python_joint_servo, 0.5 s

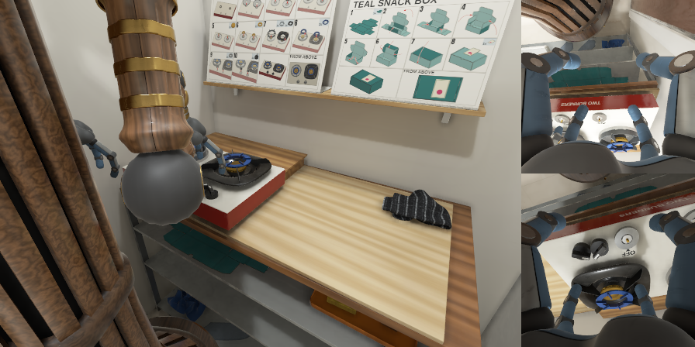R joints -21 -27 -1 134 -5 -100 16, 341 -163 980, 14 -4 -99, 99 7 14, 167, tips 0 -94 179, 92 0 179, 0 93 179, -92 0 179. L joints -2 -39 -13 140 -5 -94 -66, 268 139 983, 12 -7 -99, -22 97 -10, 120, tips 0 70 179, 69 0 179, 0 -69 179, -69 0 179. Torso joints 616. Base. Camera -374 -473 1362, 88 11 -47, 12 -99 -1
right.servo_j([-0.365, -0.477, -0.012, 2.346, -0.096, -1.750, 0.281])
right.gripper.move(0.167)
right.move_thumb(0.000, -0.094, 0.179)
right.move_index(0.092, 0.000, 0.179)
right.move_middle(0.000, 0.093, 0.179)
right.move_ring(-0.092, 0.000, 0.179)
left.servo_j([-0.036, -0.684, -0.225, 2.442, -0.094, -1.637, -1.153])
left.gripper.move(0.120)
left.move_thumb(0.000, 0.070, 0.179)
left.move_index(0.069, 0.000, 0.179)
left.move_middle(0.000, -0.069, 0.179)
left.move_ring(-0.069, 0.000, 0.179)
torso.move(0.616)
base.move(0.000, 0.000, 0.000)

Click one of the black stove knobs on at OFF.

right.servo_j([-0.369, -0.474, 0.014, 2.345, -0.077, -1.762, 0.226])
right.gripper.move(0.134)
right.move_thumb(0.000, -0.080, 0.179)
right.move_index(0.070, 0.000, 0.179)
right.move_middle(0.000, 0.071, 0.179)
right.move_ring(-0.068, 0.000, 0.179)
left.move_middle(0.000, -0.070, 0.179)
left.move_ring(-0.070, 0.000, 0.179)
